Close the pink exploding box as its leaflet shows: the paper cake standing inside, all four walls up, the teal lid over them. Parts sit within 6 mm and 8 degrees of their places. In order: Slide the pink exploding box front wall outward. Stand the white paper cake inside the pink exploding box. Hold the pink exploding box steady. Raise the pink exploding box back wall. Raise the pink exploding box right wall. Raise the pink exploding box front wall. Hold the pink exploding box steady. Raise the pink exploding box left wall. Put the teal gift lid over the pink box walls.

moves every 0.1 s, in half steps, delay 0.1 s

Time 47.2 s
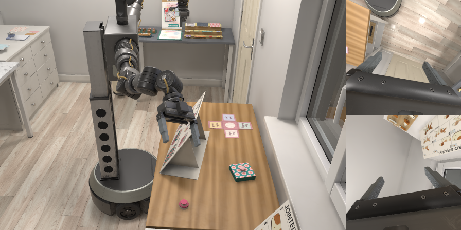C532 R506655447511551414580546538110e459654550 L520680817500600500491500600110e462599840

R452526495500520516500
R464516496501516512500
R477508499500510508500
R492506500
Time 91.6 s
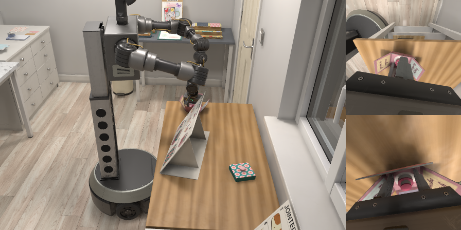C532 R536781708507597525404500529052e535684636 L544755736495598482596500471000e521670801

hold
hold
hold
R495464489
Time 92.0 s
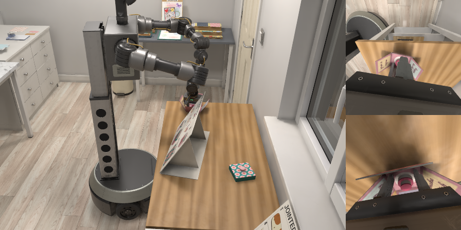C532 R536781708507597525404500529052e535684636 L544755737495598482596500471000e521670801

R492418477 L498502500498498500540
R493384473e512416462 L479500499485488499540
R496382468500498500504e508406465 L459496500472478496540
R523396466493488498500 L448496504466472496540
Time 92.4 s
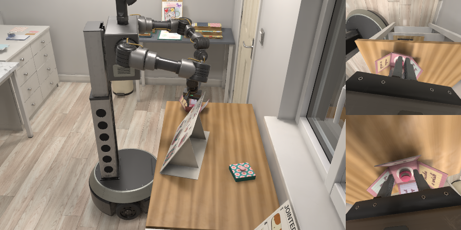C532 R535765703507596525404500529053e536670630 L542755736496597476597499476022e518673808

R556412460485476495500 L446496505464470496540
R587428452480464494500 L449498502462468497537
R604434446478460493500 L451500501460468497500
R603440442478458493500 L455508502462470497500
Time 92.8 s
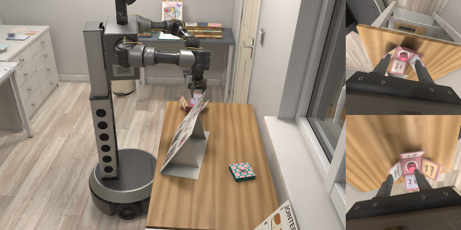C532 R547748695507598517401505510057e537655627 L532754737506588453600492499079e505683828

R599444439477460491500e495432512 L460516505462470497500
R594450428477460491500 L471524507462470495500e405562566
R589458419480462493500 L477532508464470496500
R582468406480464493500 L486540510464470496500
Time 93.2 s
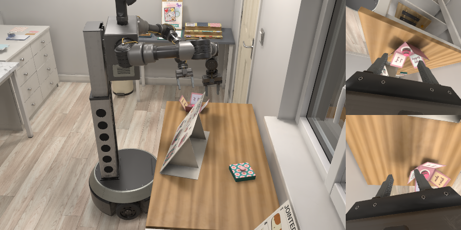C532 R566737682509599504402510482057e535643628 L525757738520574435597492521080e487695841

R576478395482466492500 L490550509464470496500
R567484387482466492500 L493552512464470494500
R564488380482468494500 L493552514466472494500
R553494378484470494500 L497534511476480495500
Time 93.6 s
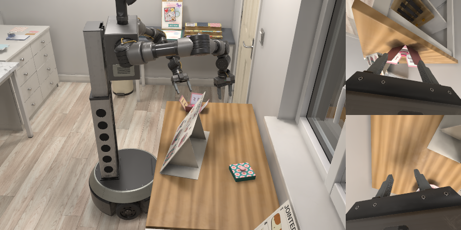C532 R581733661514599495410510458057e533639623 L522767740536556425591498542080e469708845

R547500378484472494500
R538508374486474493500e486512442
R527512374486476495500e481526430 L500502498
R517518375488478495500
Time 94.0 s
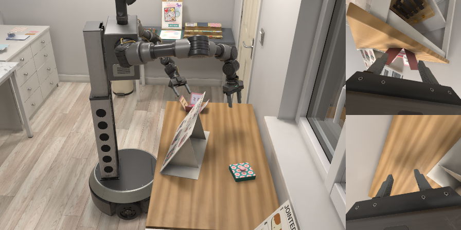C532 R590733637519597488420508440057e530641611 L522770741541550424588500548080e465711845

R507522373488480495500e473532422
R497528375491482496500e468542417
R490534373491484496500e461542417
R490536371491484496500e459534425
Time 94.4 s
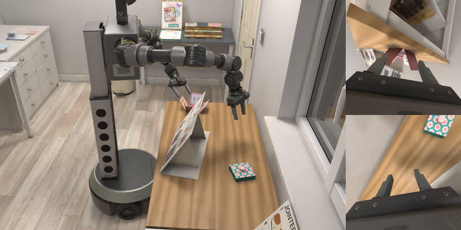C532 R591738612524596484429506429057e524648595 L522770741541550424588500548080e465711845

R488534371491484496500e454534427
R486534372491486496500e453538431 L500500500
R486534374493486496500e457532442
R487538376493486498500
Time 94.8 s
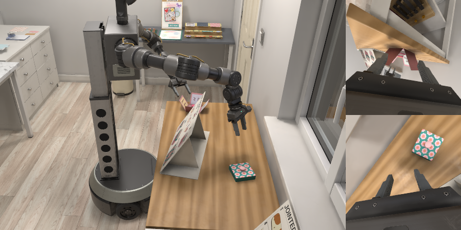C532 R589745586528594481437503422057e515655582 L522770741541550424588500548080e465711845

R489544385493486498500e466538461 Le502500500
R490552408493490498500
R489562427495494497500
R492570449
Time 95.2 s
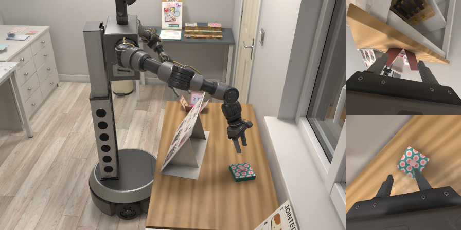C532 R586755565530593479444500417057e510663577 L522770741541550424588500548080e466711845

R491572463
R496548482
R499520494
hold
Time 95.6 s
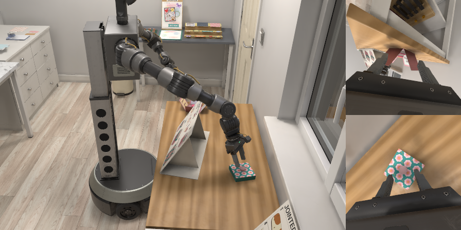C532 R585766558531593479444500417057e511669578 L522770741541550424588500548080e466711845

hold
hold
hold
R507514496
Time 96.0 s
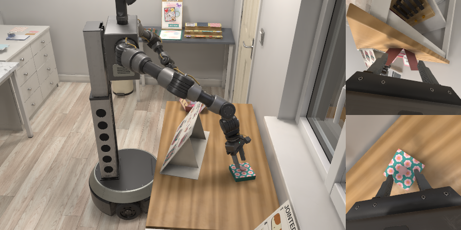C532 R585766558531593479444500417057e511670578 L522770741541550424588500548080e466711845

R513528495
R519536491
R519534491
R511522493
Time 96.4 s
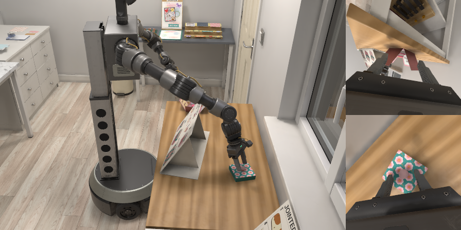C532 R588772556531593479444500417057e514676583 L522770741541550424588500548080e466711845

hold
R500500500
hold
hold
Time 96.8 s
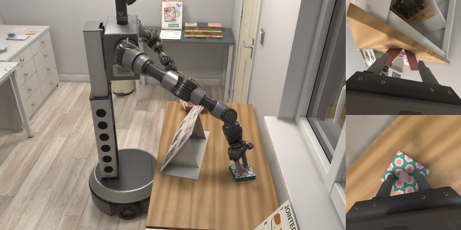C532 R589774556531593479444500417057e515677584 L522770741541550424588500548080e466711845

R500500500500498500463
hold
R500498500500500500500
hold
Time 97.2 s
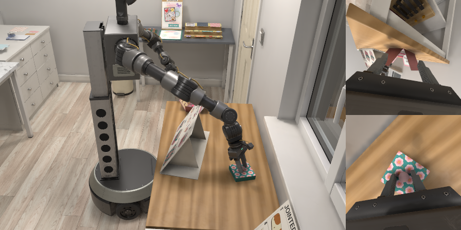C532 R589774556531593479445500417027e515677584 L522770741541550424588500548080e466711845

hold
hold
R498482500500500500491
R499448504
R498420519
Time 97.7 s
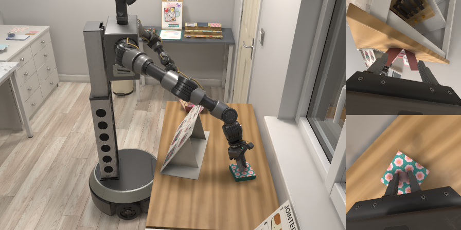C532 R589771556531593479445500417026e514674582 L522770741541550424588500548080e466711845

R495412540502502501500
R497420563503504503500
R501432580503504505500
R504444596503506505500
